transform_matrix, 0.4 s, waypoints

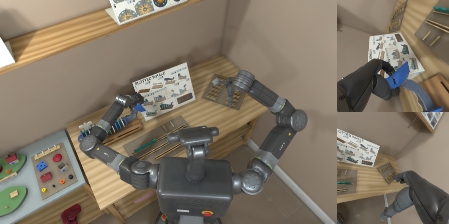R 408 -157 517, 0 0 -100, 100 0 0, 96, tips 15 -12 123, 21 106 124, 4 106 125, -13 107 122, -28 104 102. L 581 378 208, 34 30 -89, -66 75 0, 40, tips 15 -19 124, 23 -74 125, 7 -73 125, -10 -43 56, -22 -42 51. Base. Camera -366 35 1360, 61 9 -79, 8 -100 -4
right matrix: 0.002 1.000 0.002 0.408 1.000 -0.002 -0.001 -0.157 -0.001 0.002 -1.000 0.517; gripper: 0.096; thumb: 0.015 -0.012 0.123; index: 0.021 0.106 0.124; middle: 0.004 0.106 0.125; ring: -0.013 0.107 0.122; little: -0.028 0.104 0.102
left matrix: -0.664 -0.665 0.343 0.581 -0.591 0.747 0.305 0.378 -0.459 0.000 -0.889 0.208; gripper: 0.040; thumb: 0.015 -0.019 0.124; index: 0.023 -0.074 0.125; middle: 0.007 -0.073 0.125; ring: -0.010 -0.043 0.056; little: -0.022 -0.042 0.051
base: 0.000 0.000 0.000

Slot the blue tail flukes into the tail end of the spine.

right matrix: 0.002 1.000 0.002 0.409 1.000 -0.002 0.000 -0.156 0.000 0.002 -1.000 0.516
left matrix: -0.721 -0.559 0.409 0.584 -0.486 0.829 0.278 0.396 -0.494 0.001 -0.869 0.178; gripper: 0.025; thumb: 0.015 -0.030 0.122; index: 0.023 -0.070 0.124; middle: 0.006 -0.067 0.124; ring: -0.010 -0.042 0.056; little: -0.021 -0.042 0.051
